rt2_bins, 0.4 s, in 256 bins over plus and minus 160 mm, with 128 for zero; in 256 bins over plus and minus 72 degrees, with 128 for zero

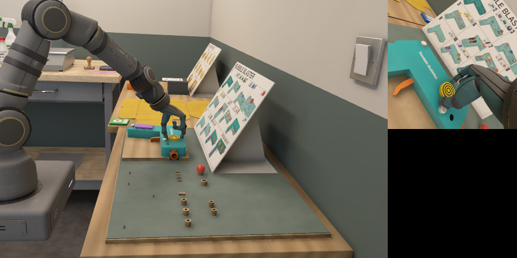R 467 283 65, 1 0 -100, 96 29 1, 26, tips 15 13 104, 13 66 105, 6 37 55. Base. Camera 402 -820 442, 11 95 -30, 99 -10 5

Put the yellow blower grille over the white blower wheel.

0 147 134 135 128 128 128 155 127 130 128 127 127 129 128 127 131 128 128 128
